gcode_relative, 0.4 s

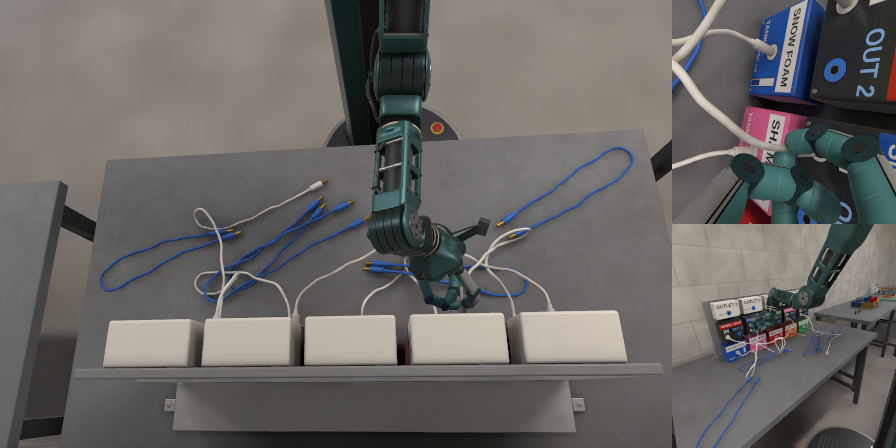R 608 -71 922, 66 24 -71, 72 -50 49, 16, tips 0 29 107, 9 5 148, -9 5 148. Base. Camera 717 -234 1799, -34 -1 -94, 27 95 -11

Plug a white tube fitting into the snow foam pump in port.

G91 G1 X4.7 Y-2.1 Z-0.3 A0.0 B0.0 C0.0 S17.0
